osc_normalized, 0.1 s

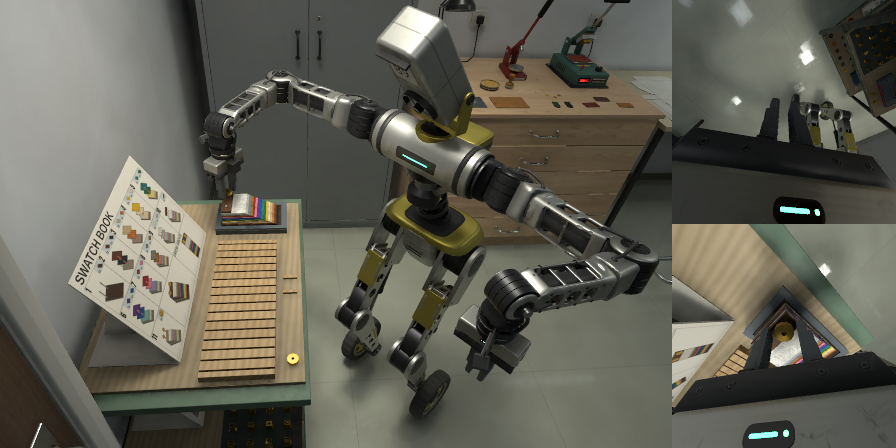R 386 -429 107, 1 -1 -100, -96 -27 0, 35. L 419 400 178, 0 0 -100, 1 -100 0, 14. Base. Camera 958 520 915, -56 -51 -65, -70 71 5

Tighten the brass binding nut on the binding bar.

[0.002, 0.001, -0.004, 0.000, 0.013, 0.343, 0.37, 0.000, 0.000, 0.000, 0.000, 0.000, 0.000, 0.75, 0.000, 0.000, 0.000]
